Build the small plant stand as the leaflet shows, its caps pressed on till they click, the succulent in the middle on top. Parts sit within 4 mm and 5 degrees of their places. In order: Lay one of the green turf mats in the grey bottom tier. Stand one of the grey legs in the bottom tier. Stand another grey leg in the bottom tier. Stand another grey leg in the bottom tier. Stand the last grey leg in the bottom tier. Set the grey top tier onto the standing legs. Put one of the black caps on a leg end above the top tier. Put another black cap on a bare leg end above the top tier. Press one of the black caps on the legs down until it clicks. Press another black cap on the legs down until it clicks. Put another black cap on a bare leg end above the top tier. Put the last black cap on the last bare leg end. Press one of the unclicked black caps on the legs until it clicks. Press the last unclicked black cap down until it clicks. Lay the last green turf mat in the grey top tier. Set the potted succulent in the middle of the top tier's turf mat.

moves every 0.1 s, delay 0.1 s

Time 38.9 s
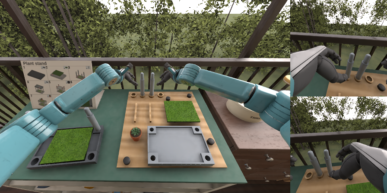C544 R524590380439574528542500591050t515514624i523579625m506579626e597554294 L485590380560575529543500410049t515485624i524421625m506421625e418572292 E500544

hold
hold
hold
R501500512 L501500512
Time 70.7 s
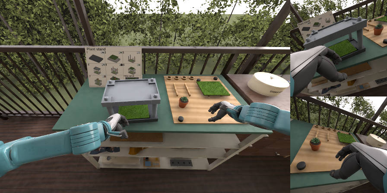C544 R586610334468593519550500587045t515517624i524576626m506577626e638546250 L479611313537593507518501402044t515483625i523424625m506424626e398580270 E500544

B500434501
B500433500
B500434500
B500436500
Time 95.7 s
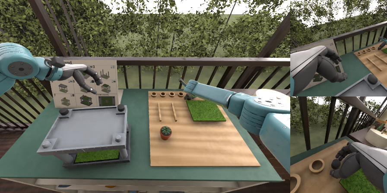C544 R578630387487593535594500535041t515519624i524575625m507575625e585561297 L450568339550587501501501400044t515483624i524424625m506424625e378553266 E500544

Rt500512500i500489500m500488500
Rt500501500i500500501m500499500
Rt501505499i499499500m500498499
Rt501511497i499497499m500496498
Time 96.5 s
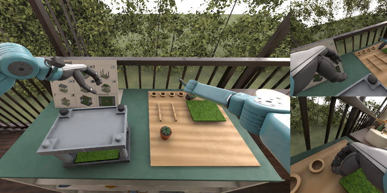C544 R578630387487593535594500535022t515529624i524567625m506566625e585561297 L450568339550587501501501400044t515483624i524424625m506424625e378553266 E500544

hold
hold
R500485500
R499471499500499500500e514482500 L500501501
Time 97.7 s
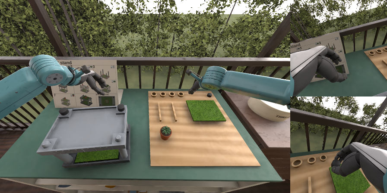C544 R565593363472593524564499577022t515529624i524567625m506566625e616541282 L451584353542590511527499404044t515483624i524424625m506424625e386560274 E500544

R478457460500474501500t500512497e522479475 L501527522500487503500
R478458461500474500500 L501526522499488504500
R480462465499476500500 L501523520499489504500
R483467470499480500500 L501519517500490503500
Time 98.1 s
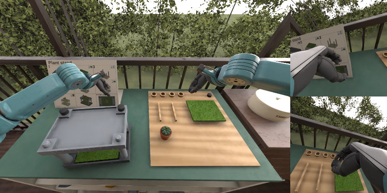C544 R555575345465593511529500596022t515529624i524567625m506566625e624534273 L451596364535592517545499411044t515483624i524424625m506424625e394565280 E500544

R487475478500485501500 L501515513500492502500
R490483485500489501500 L501510509500495501500
R495491492
L500501501500499501500
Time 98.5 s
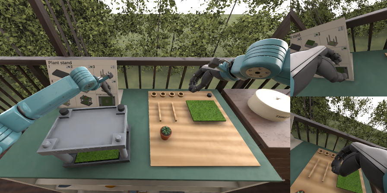C544 R552569339463593507517500599022t515529624i524567625m506566625e626532270 L451599367533593519550500414044t515483624i524424625m506424625e398567283 E500544

hold
L500500500500500500500
hold
R500500500500499500500
hold
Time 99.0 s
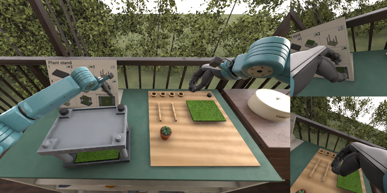C544 R552568339463593506517500599022t515529624i524567625m506566625e626532270 L451599367532593519551500414044t515483624i524424625m506424625e398567283 E500544

hold
hold
B500498499
B501490498
B502479496
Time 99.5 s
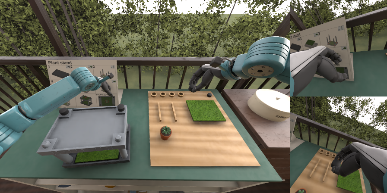C544 R552568339463593506516500599022t515529624i524567625m506566625e627532269 L451599367532593519551500414044t515483624i524424625m506424625e400567283 E500544

B503467494
B503457492
B504449491
B505443490
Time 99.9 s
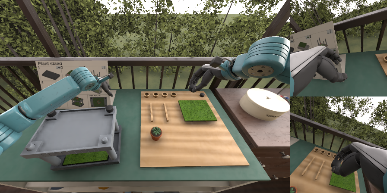C544 R552568339463593506516500599022t515529624i524567625m506566625e629532269 L451599367532593519551500414044t515483624i524424625m506424625e402567284 E500544

B505438489
B505435488
B505435487
B505437488
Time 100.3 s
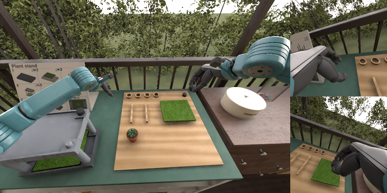C544 R552568339463593506516500599022t515529624i524567625m506566625e630532269 L451599367532593519551500414044t515483624i524424625m506424625e402567284 E500544

B505440489
Rt499512496 B505445490
B504452491
B504460492
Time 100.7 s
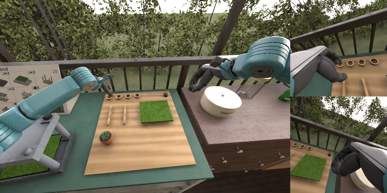C544 R552568339463593506516500599022t514529624i524567625m506566625e628532269 L451599367532593519551500414044t515483624i524424625m506424625e400567283 E500544

B503470494
R498500500 B502481496
B500492499
hold
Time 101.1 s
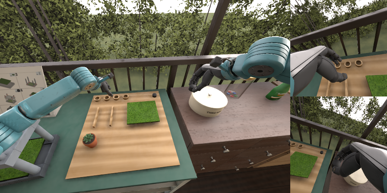C544 R552569339463593506516500599022t513529623i524566625m506566625e625532269 L451599367532593519551500414044t515483624i524424625m506424625e398567283 E500544

Rt502512497 B500500500
B501498499
B501497499
B500496499
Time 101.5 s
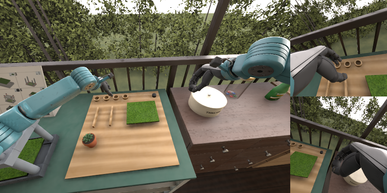C544 R552569339463593506516500599022t514529624i524567625m506566625e626532269 L451599367532593519551500414044t515483624i524424625m506424625e398567283 E500544

B500494499
B500493499
B501493499
B501493499
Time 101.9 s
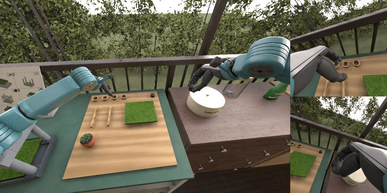C544 R552568339463593506516500599022t514529624i524567625m506566625e626532270 L451599367532593519551500414044t515483624i524424625m506424625e398567283 E500544

B501493499
B501492498
B501491498
B501490498
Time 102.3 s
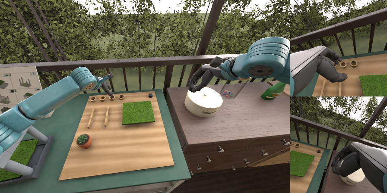C544 R552568339463593506516500599022t514529624i524567625m506566625e626532269 L451599367532593519551500414044t515483624i524424625m506424625e398567283 E500544

B501490498
B501490498
B501490498
B501489498
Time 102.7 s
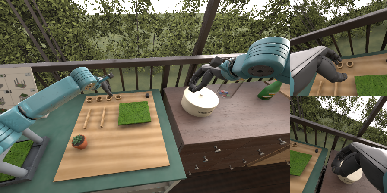C544 R552568339463593506516500599022t514529624i524567625m506566625e626532269 L451599367532593519551500414044t515483624i524424625m506424625e399567283 E500544

B501489498
B501489498
B501490498
B501490498
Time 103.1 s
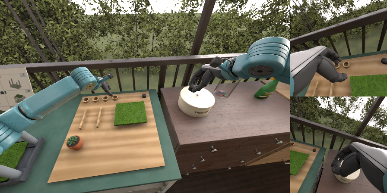C544 R552568339463593506516500599022t514529624i524567625m506566625e626532269 L451599367532593519551500414044t515483624i524424625m506424625e399567283 E500544

B500490498
B500490499
B501491499
B501491498
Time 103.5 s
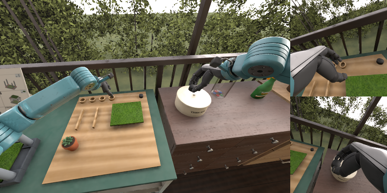C544 R552568339463593506516500599022t514529624i524567625m506566625e626532270 L451599367532593519551500414044t515483624i524424625m506424625e399567283 E500544

B501491498
B501492499
B501493499
B500494499
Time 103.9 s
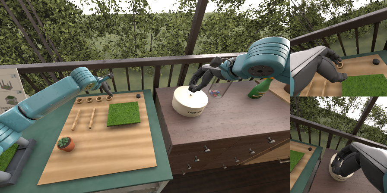C544 R552568339463593506516500599022t514529624i524567625m506566625e626532269 L451599367532593519551500414044t515483624i524424625m506424625e398567283 E500544

B500495499
B501495499
B501496499
B500497499
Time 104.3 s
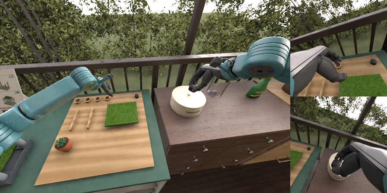C544 R552568339463593506516500599022t514529624i524567625m506566625e626532270 L451599367532593519551500414044t515483624i524424625m506424625e398567283 E500544

B500498499
hold
hold
hold
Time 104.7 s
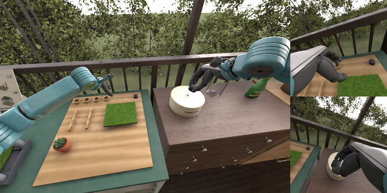C544 R552568339463593506516500599022t514529624i524567625m506566625e626532270 L451599367532593519551500414044t515483624i524424625m506424625e398567283 E500544

hold
hold
hold
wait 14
Rt502512497i499493498
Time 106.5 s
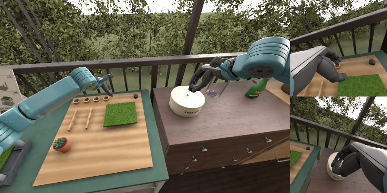C544 R552568339463593506516500599022t514529624i524567625m506566625e626532269 L451599367532593519551500414044t515483624i524424625m506424625e398567283 E500544

L501500500
L508505506
L519511515
L530518523500501500500
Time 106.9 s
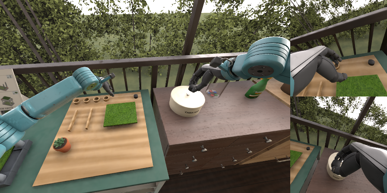C544 R552568339463593506516500599022t515528624i524566625m506566625e626532270 L455601370532593519551500414044t515483624i524424625m506424625e402568285 E500544

L538523528
L541525530501501500500
L541524531501501500500
L536521528
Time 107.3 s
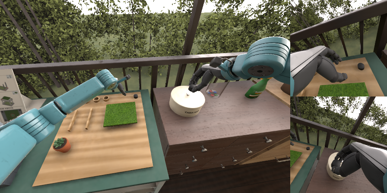C544 R552568339463593506516500599022t515528624i524566625m506566625e626532269 L471611382533593518549500413044t515483624i524424625m506424625e422571293 E500544

L531518523501501500500
L523514517
L517510513
L509506507500500500500
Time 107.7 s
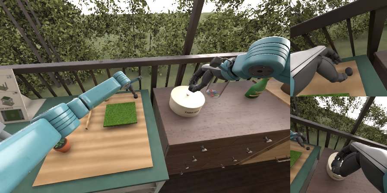C544 R552568339463593506516500599022t515528624i524566625m506566625e626532269 L481617390533593518548500412044t515483624i524424625m506424625e438569297 E500544

hold
L500500501
hold
hold
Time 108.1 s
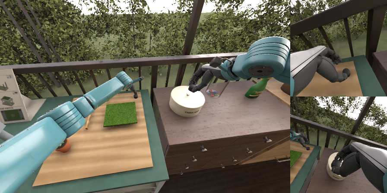C544 R552568339463593506516500599022t515528624i524566625m506566625e626532269 L482618391533593518548500412044t515483624i524424625m506424625e440569298 E500544

L502511501
L504521503
L505523502
L503519502
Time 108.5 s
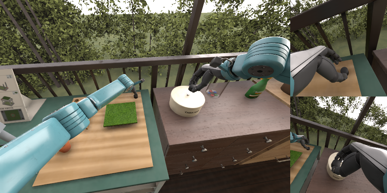C544 R552569339463593506516500599022t515528624i524566625m506566625e626532269 L483624391533593518548500412044t515483624i524424625m506424625e444569297 E500544

L501516501
L501512500
L500508500
L500504500
